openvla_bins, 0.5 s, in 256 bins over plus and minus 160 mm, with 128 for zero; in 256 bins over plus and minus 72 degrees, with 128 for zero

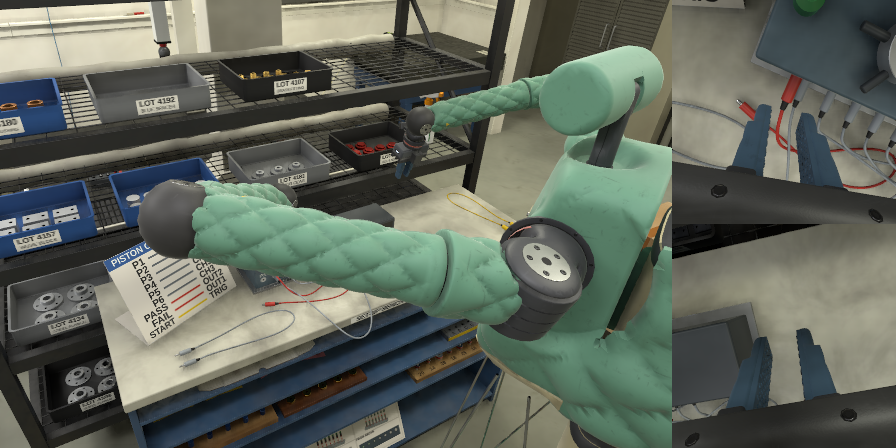R 221 -169 1632, -17 68 71, 85 -26 45, 23. L -174 94 1351, -16 73 67, 75 -35 57, 23. Camera 957, 3 -84 -55

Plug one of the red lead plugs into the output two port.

127 128 129 128 128 128 52 135 168 121 126 74 83 53
